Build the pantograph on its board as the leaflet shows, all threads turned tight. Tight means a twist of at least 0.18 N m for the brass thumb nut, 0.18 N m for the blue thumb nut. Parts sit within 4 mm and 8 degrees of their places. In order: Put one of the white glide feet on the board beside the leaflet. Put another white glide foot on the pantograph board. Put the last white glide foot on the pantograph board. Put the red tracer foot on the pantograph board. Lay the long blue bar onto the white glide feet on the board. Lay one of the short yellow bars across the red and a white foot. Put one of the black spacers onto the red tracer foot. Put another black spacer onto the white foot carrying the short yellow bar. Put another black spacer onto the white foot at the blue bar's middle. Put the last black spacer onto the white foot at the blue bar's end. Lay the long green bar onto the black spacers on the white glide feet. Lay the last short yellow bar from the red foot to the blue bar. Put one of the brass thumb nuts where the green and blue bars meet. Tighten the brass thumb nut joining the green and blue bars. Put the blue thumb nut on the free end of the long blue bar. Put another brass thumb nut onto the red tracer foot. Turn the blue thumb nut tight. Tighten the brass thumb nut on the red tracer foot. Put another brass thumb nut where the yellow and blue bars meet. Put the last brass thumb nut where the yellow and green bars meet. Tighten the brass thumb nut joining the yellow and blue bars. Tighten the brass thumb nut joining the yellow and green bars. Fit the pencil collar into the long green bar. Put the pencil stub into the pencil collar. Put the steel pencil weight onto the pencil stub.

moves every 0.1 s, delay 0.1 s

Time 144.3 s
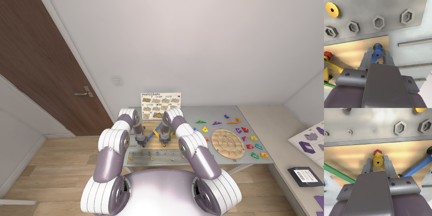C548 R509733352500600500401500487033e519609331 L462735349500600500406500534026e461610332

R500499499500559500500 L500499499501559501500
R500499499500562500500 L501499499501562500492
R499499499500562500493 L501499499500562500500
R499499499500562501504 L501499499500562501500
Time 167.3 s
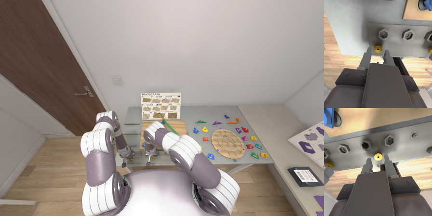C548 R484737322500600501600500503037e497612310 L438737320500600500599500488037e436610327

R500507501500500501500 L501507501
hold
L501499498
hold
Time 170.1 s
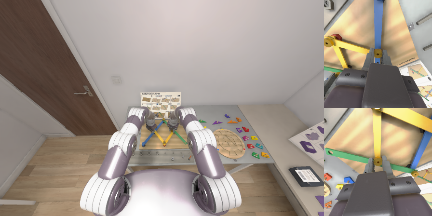C548 R529724379499600499406500534026e536612334 L482724378500600499423500564024e472612334

R510503511501482500500 L508502510501484500500
L502500502501494500500
R500499498501499500500
hold
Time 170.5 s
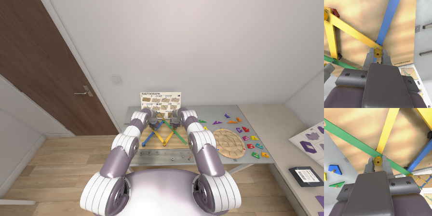C548 R532725383499600500401500512026e540618335 L485725382500600500411500547024e474619333

hold
hold
hold
L499499499
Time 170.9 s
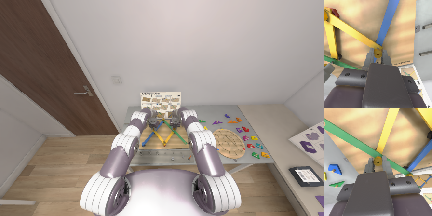C548 R532725384500600500401500512026e539617335 L485725382500600500412500547024e474619333

L498499499
hold
hold
hold
R500502500 L500504499
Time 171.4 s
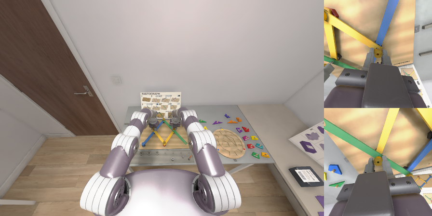C548 R532725384500600500401500512026e539617335 L485726382500600500412500547024e474619333

R499506500 L500510499
R499509499 L500511499
R500510499 L500507499
R500506499
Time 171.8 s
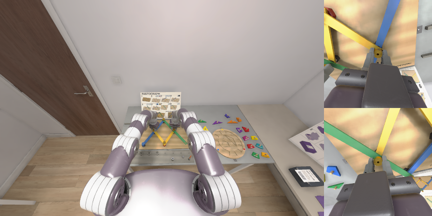C548 R532729384500600500401500512026e539621335 L485729382500600500412500547024e474624333

L499500499
hold
hold
R500501499499525500500 L499500500500524500504
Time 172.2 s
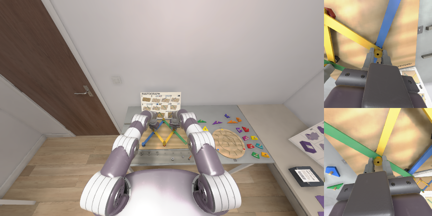C548 R532729384500600501401500512026e539622335 L485730383500600500412500547024e473625333

R500501499499549500500 L499500499500549500500
R500501499500561500500 L499500499501561500500
R500501499500562500500 L500500499501562500500
R500501499500563500500 L500500499500562500500
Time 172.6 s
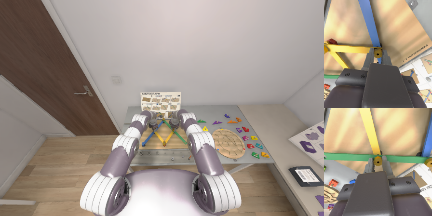C548 R532729384500600500429500570026e539623335 L485730383500600500459500591024e473625333

R500501499500563501500 L500500499500562501500
R500501499500563501500 L499500499500562501500
R500501499500562500500 L499500499500562501500
R500501499500562500500 L499500499500562500500
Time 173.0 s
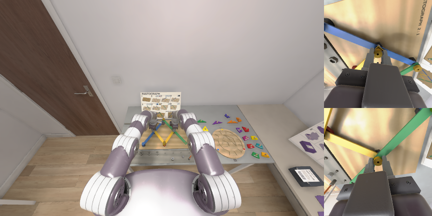C548 R532729384500600500509500600026e539623335 L485730383500600500545500590024e473625333

R500501499500563500500 L499500499500562500500
R500501499500563500500 L499500499500562501500
R500501499500563500500 L499500499500562501500
R500501499501563500500 L499500499500562501500
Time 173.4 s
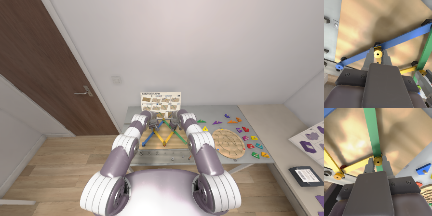C548 R532729384500600499583500556026e539623335 L485730383501600500598499522024e473625333

R500501499501562500500 L499500499500562501500
R500501499500562501500 L499500499500562501500
R500501499500563501500 L499500499500562501500
R500501499500563500500 L499500499501561501500
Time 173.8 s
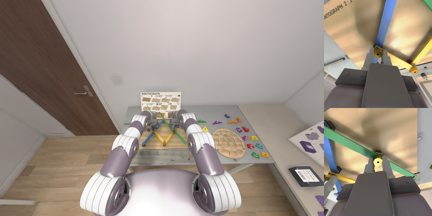C548 R532730384500600500596500471026e539623335 L485730383501600500578499438024e473625333

R500501499500562500500 L499500499501561501500
R500501499500562500500 L499500499501562501500
R500501499500563501500 L499500499501562501500
R500501499500563500500 L499500500501562501500
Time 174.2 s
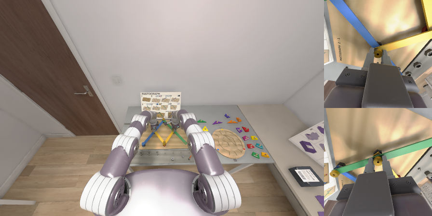C548 R532730384500600500539500408026e539624335 L485730383501600500502500400024e473625333

R500501499500563500500 L499500500501562501500
R500501499501562500500 L499500500501562501500
R500501499501562500500 L499500500501562501500
R500501499500563500500 L499500500501562501500
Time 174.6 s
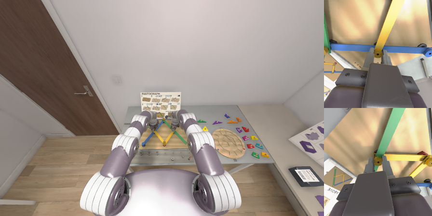C548 R532730384500600500453500412026e539624335 L485730383501600500424500435024e473625333

R500501499500559500500 L499500499501557501500
R500501499500538500500 L499500499501537501500
R500501499501515500500 L499500499500515500500
hold
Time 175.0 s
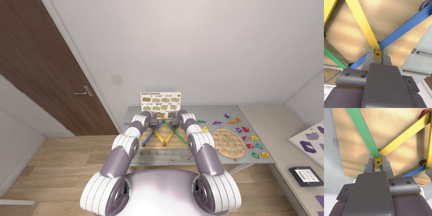C548 R532730384500600500409500460026e539624335 L485730383500600500400500496024e473625333

hold
R500501499500476500510 L499500499500475501511
R500501499500451500500 L499500499500450500500
R500500499500439500500 L499500499500438500500
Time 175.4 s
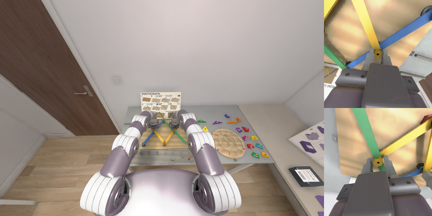C548 R532730384500600500419500441036e539624335 L485730383500600500403500475035e473625332

R500498499501439500500 L500499499500438500500
R500498498501438500500 L500498499500438500500
R500498498501438499500 L500498498500438500500
R500499498500438499500 L500498499500438500500
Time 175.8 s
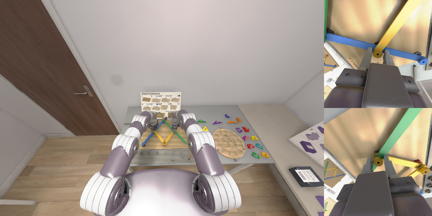C548 R532730384500600500495500400036e540623334 L485730383500600500459500409035e473626332

R499499499500439500500 L500499499500439500500
R500499499500439500500 L500499499500439500500
R500499499500438500500 L500499498501438500500
R500499498500438500500 L500499498501438499500
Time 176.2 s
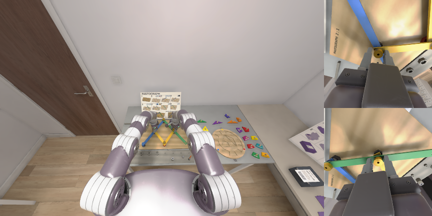C548 R532730384500600500573500432036e540624334 L485730383500600500544500410035e473626332

R500499498501438500500 L500499499500438499500
R500499499501439499500 L499499499500439499500
R500499499500438499500 L500499498500438500500
R500498499500438499500 L500499498500438500500
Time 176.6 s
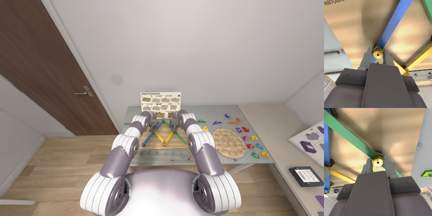C548 R532730384500600500599500514036e540623334 L485730383500600500597500478035e473626332

R500498499500438500500 L500499498500438499500
R500499499500438500500 L499499499500438499500
R500499498500439500500 L499499499500438499500
R500499498501439500500 L500499498500439500500
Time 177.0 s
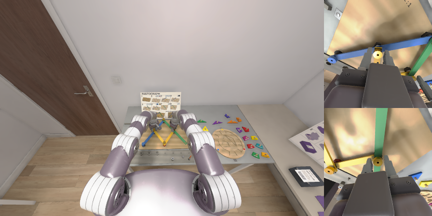C548 R532730384500600500551500586036e539624334 L485730383500600500579500562035e473626332

R500499499501438500500 L500498499500439500500
R500499499501438499500 L500499499500439499500
R500499499500438499500 L500499499501438499500
R499499499500438500500 L500499499501438500500
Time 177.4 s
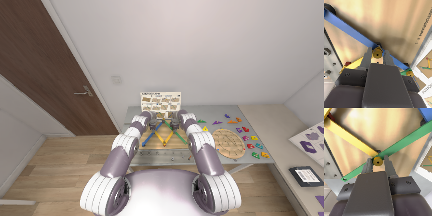C548 R532730384500600500466500594036e539624334 L485730383500600500503500600035e473626332

R499499499500439500500 L500498499500438500500
R500499498501439500500 L500499498500438500500
R500499498501442500500 L500499498500442500500
R500498498500462500500 L500499498500463500500
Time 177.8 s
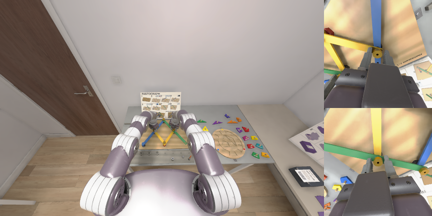C548 R532730384500600500406500534036e539624334 L485730382500600500424500565035e473626332

R500498499 L499499499501486500500
L499499499501498500500
hold
hold
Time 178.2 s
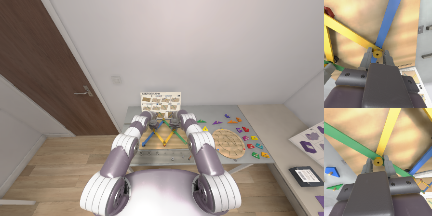C548 R532730384500600500401500512036e539624334 L485730383500600500412500547035e473626332

hold
hold
R500499498
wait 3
R499498499500524500484 L500498499500524500485
R499499499500549500500 L500498499500549500500
R500499499500561500500 L499499499500561500500
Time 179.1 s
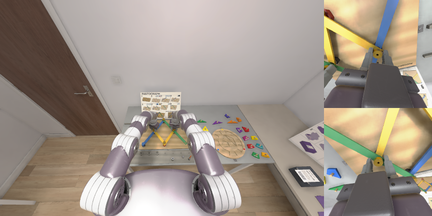C548 R532730384500600500403500523030e539624334 L485730382500600500418500557024e473626332

R500499499500562500500 L499499499500562500500
R500499499500562500500 L499499499500562501493
R500499499500562500500 L499499499500562501504
R500499499500561500490 L499499499500562501500
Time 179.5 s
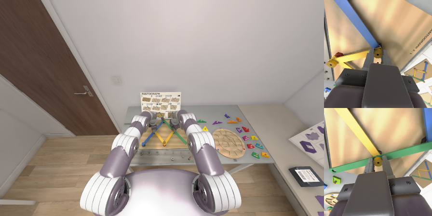C548 R532730384500600500456500590026e539624334 L485730383500600500491500600024e473626332

R500499498500561500500 L499499499500561500500
R500499498500562500500 L499499499500562500500
R500499498499562500500 L499499499500562501500
R500499498499562500500e500504499 L499499499501562501500e501500502
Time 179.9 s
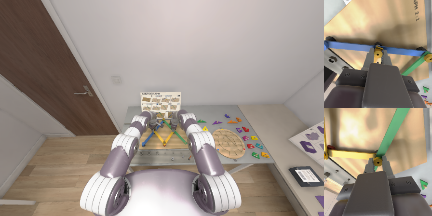C548 R532730384500600501541500591026e539623334 L485730382501600500571500570024e473626332

R500499498500562501500 L499499499501561501500
R500499498500562501500 L499499499500561501500
R500499498499562501500 L499499499500562501500
R499499498499561500500 L499499499500562501500
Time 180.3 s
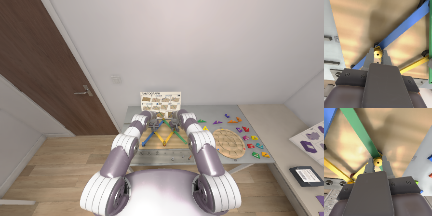C548 R532729384500600501597500525026e539622334 L485729382501600500599499489024e473625332

R499499498499562500500 L499499499501562501500
R499499498500562501500 L499499499501562501500
R499499498500562501500 L499499499501562501500
R499499498500562501500 L499499499501561501500
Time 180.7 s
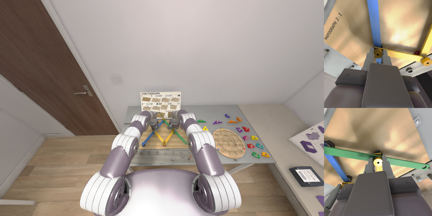C548 R532729384500600500581500441026e539623334 L485730382501600500554499416024e473625332

R499499498500562501500 L499499499501562501500
R499499498500562501500 L499499500500562501500
R499499499500562501500 L499499500500562501500
R499499499500562501500 L499499499501562500500
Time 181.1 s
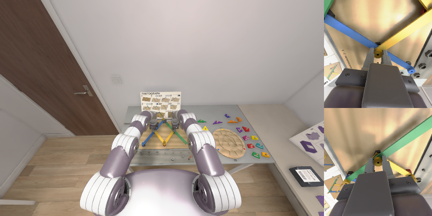C548 R532729384500600500505500400026e539623334 L485730382500600499469499405024e473625332

R499499499500562501500 L499499499501562500500
R499499499500562500500 L499499499501562500500
R499499499500558500500 L499499499501558500500
R499499499500537500500 L499499499501537500500
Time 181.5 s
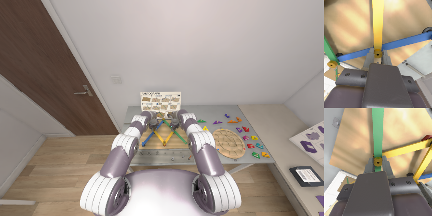C548 R532729384500600500426500433026e539623334 L485730382500600500407500464024e473625332

hold
R500499499500502500500 L499499499500502500500
hold
hold
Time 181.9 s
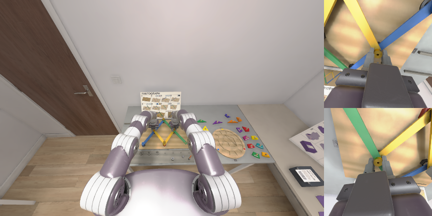C548 R532729384500600500408500460026e539623334 L485730382500600500400500496024e473625332

R499499499501476500510 L499499499501476500511
R499499499501451500500 L499499499500451500500
R500499499500439500500 L499499499500439500500
R500498499500439500500 L500499499500438500500
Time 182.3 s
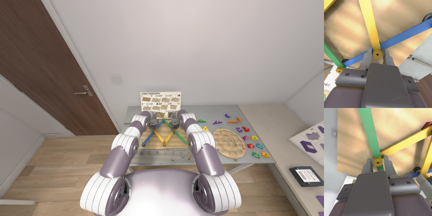C548 R532729384500600500426500433036e539623334 L485730383501600500407500464035e473625332

R500499498500438500500 L500498498500438500500
R500499498501438500500 L500498498500438500500
R500499499501438500500 L500499499500438500500
R500498499500438499500 L500499499500438500500
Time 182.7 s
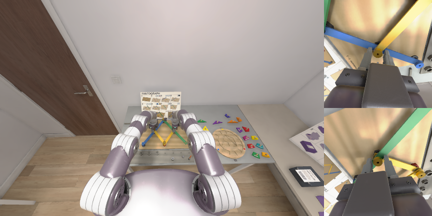C548 R532730384500600500505500400036e539623334 L485729383500600500469500405035e473625332

R500499499500438499500 L500499498500438499500
R500499499500438500500 L500499498500439499500
R500499498500439500500 L499499499500439500500
R500498498501439500500 L500498499500438500500
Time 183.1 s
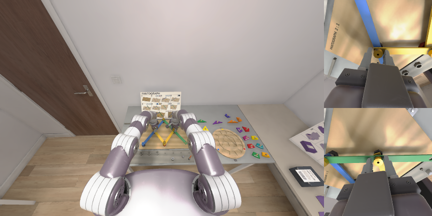C548 R532729384500600500581500441036e539623334 L485730382500600500554500416035e473625332

R500499499501438500500 L500498499500438500500
R500499499500438499500 L500499498500438499500
R500499499500438499500 L500499499501438499500
R500498499500438500500 L499499499500438500500
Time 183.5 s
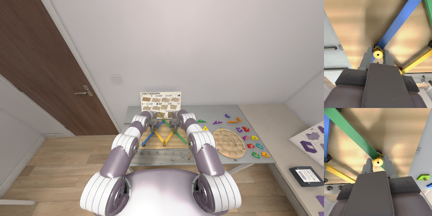C548 R532730384500600500597500525036e539623334 L485729383500600500599500489035e473626332

R500499499500438500500 L500499499500438500500
R500499498501438500500 L500499498500438499500
R500499498501438500500 L500499498500439499500
R500498499501439499500 L499498499500439500500
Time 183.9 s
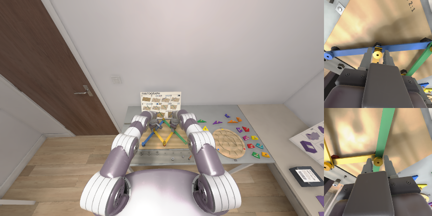C548 R532729384500600500542500591036e540623334 L485730382500600500571500570035e473626332

R500499499501439499500 L500499499500438500500
R500499499500438500500 L500499499501438500500
R500499498500438500500 L500499498501438500500
R500498499501438500500 L500498498500439499500
